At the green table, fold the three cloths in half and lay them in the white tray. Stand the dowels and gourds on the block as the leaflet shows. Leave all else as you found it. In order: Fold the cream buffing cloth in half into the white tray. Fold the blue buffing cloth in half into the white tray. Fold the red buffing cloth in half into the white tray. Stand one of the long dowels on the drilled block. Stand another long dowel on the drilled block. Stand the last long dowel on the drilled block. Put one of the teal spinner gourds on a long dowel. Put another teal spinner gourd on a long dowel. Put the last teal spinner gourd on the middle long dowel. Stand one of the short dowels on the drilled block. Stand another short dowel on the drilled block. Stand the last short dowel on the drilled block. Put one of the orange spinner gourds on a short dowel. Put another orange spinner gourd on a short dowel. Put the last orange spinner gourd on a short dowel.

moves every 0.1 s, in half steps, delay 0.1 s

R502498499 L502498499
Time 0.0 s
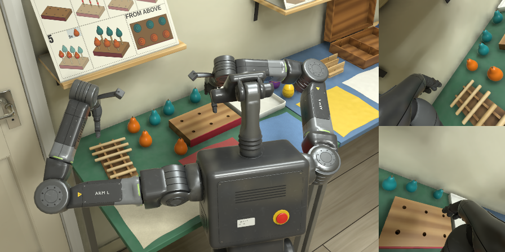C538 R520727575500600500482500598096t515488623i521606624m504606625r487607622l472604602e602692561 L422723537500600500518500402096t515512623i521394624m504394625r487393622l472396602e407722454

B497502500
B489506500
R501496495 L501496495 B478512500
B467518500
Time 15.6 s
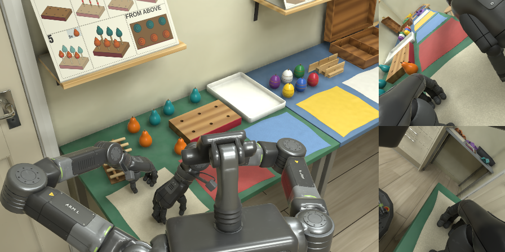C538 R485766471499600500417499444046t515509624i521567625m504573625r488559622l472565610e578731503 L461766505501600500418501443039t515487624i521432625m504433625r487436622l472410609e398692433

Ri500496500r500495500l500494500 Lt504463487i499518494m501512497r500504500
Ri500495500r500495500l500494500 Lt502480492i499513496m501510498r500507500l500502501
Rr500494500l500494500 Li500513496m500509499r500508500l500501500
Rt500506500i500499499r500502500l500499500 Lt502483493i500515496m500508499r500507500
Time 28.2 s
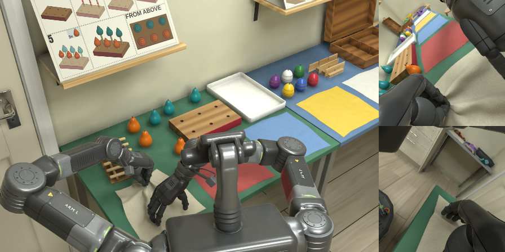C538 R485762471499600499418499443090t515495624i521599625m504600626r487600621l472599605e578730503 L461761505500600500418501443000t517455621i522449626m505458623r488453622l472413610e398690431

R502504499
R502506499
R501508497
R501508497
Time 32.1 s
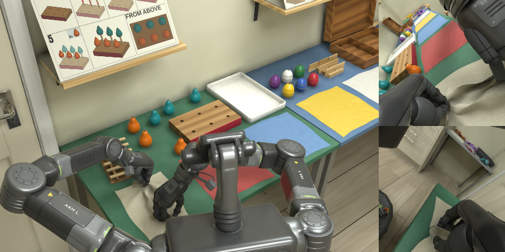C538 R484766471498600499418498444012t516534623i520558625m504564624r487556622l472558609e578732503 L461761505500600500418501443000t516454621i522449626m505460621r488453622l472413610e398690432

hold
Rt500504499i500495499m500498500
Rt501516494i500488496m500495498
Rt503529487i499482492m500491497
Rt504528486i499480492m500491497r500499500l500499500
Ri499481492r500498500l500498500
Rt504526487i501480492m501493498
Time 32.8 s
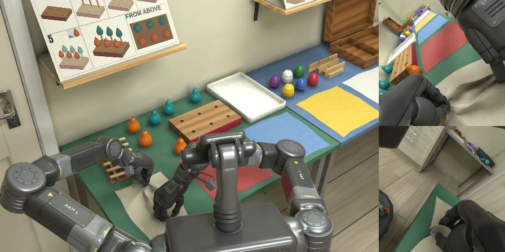C538 R484766471498600499418498443001t515541621i519556624m504559623r487556622l472558609e578732503 L461761505500600500418500443000t516454621i522449626m505460621r488453622l472413610e398690432

Rt504527486i499479491m501491497r500497500l500497500
Rt503528486r500497500
Rt505528485i500478490m500491496r500497500l500497500
Rt505529485m501491496r500497500
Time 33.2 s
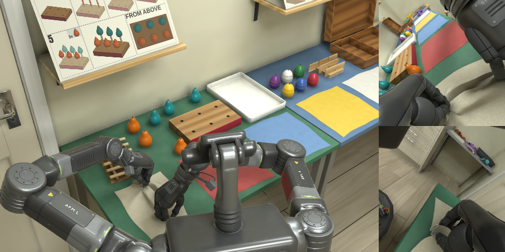C538 R485766471498600499418498443001t514541621i518555625m504558624r487553622l472555609e578732503 L461761505500600500418500443000t516454621i522449626m505460621r488453622l472413610e398690432

Ri500477490m501490496
hold
Rt504530484l500499500
Rt504531484i498477490m500490496r500498499l500498500
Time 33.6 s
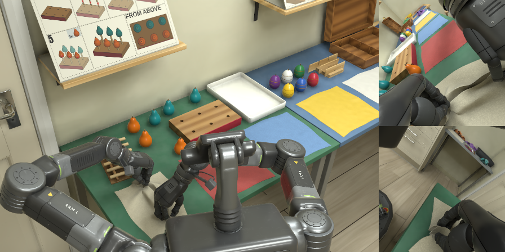C538 R484765471498600499417498444001t516540622i521554626m505557624r487551622l472553609e578732503 L461761505500600500418501443000t516454621i522449626m505460621r488453622l472413610e398690432

hold
Rt505532483
Rt505533483i498476489m500489496r501498500l501499500
Rm501489495
Ri498475488m501489495r500497500l500499500
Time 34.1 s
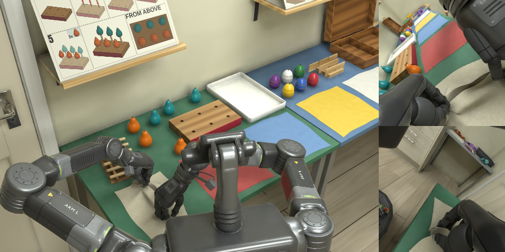C538 R484765471498600499417498444001t515540623i521554626m504557625r487550622l472551609e578732503 L461761505500600500418501443000t516454621i522449626m505460621r488453622l472413610e398690432

Rt505534482m501489495l500498500
R505502497 L503492498
R505496497 L503488498
R505486497501498497500 L505484497
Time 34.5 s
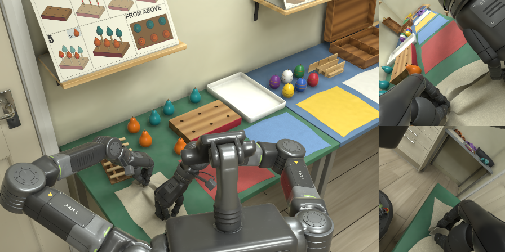C538 R484765471499600499417498444000t516540623i521554626m504556625r487548622l472549609e578732503 L461760505500600500418501443000t516454621i522449626m505460621r488453622l472413610e398690431

R505476497t505535481i497474488m501489494 L504480495
R503470498502500499500 L504478495498500501500
R503470498502500499500 L504478495
R503470498m500489495e497476502 L505478497
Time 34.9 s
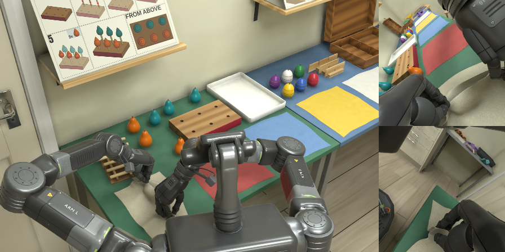C538 R485761471500600500418500443000t516539623i522554627m505556625r487548622l472549609e577730503 L462757504500600500418500443000t516454621i522449626m505460621r488453622l472413610e399689431

R503470498 L502478496
R502470496 L502478496
R502472496 L502478496
R504472495m500489495 L504478495
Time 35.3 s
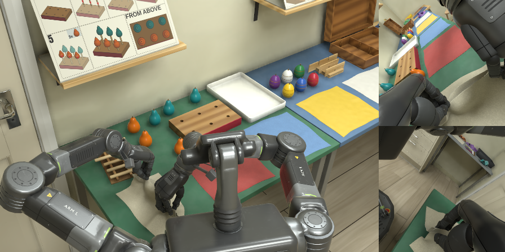C538 R485755471500600500418500443000t516539623i522554627m504555625r487548622l472549609e577725504 L462752504500600500418500443000t516454621i522449626m505460621r488453622l472413610e399687430

R504472495 L504480495
R504476495 L503484498
R502482496t505536480i497474487 L503488498
Rm502489494 L502492499
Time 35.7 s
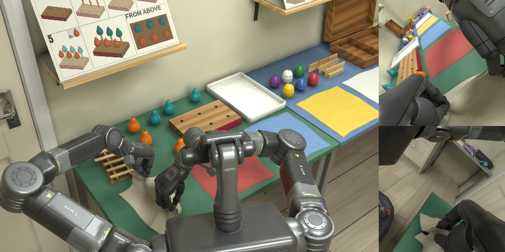C538 R486750470500600500418500443000t516539623i522554627m503555625r487548622l472549609e576722504 L462749504500600500418500443000t516454621i522449626m505460621r488453622l472413610e399686429

R502496499
hold
hold
hold
R502492496 L502490496
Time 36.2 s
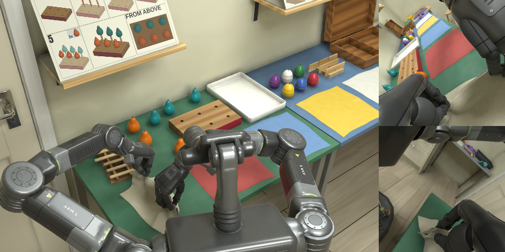C538 R486750470500600500418500443000t516539623i521554627m505555625r487548622l472549609e576722504 L462748504500600500418500443000t516454621i522449626m505460621r488453622l472413610e399686428

R504484495 L504482495
R506476494502500499500 L506472494
R507472492 L508468493
R506470490 L507466492
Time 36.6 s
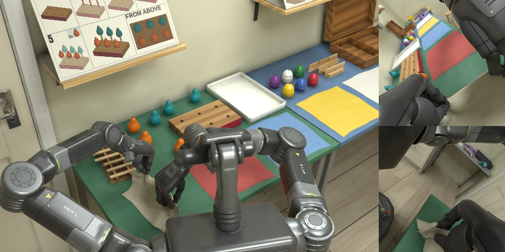C538 R486746469501600500418501443000t516539623i521554627m505555625r487548622l472549609e576720504 L463745503500600500418500443000t516454621i522449626m505460621r488453622l472413610e399685428

R506470490 L506468490
R507472489 L507468489
R510472490 L509468488
R509472488 L511466487
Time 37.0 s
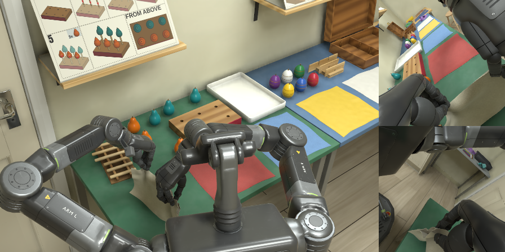C538 R487741468501600500418501443000t516539623i521554627m505555625r487548622l472549609e575717503 L464739501500600500418500443000t516454621i522449626m505460621r488453622l472413610e400683426

R511472487 L511468487
R510474485e503482498 L511470487
R512474484e505480497 L512470484
R513474483 L515472482
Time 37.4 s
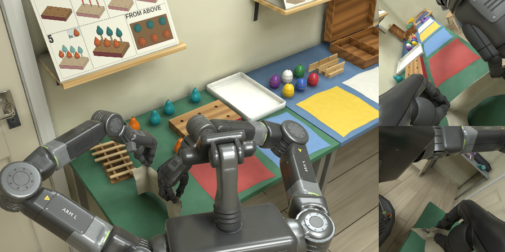C538 R489736465501600501418501443000t516539623i521554627m505555625r487548622l472549609e576714503 L466732499500600500418500443000t516454621i522449626m505460621r488453622l472413610e400681424

R513476483 L515472482
R511482487 L512478484
R508488491 L507484489
R505492493
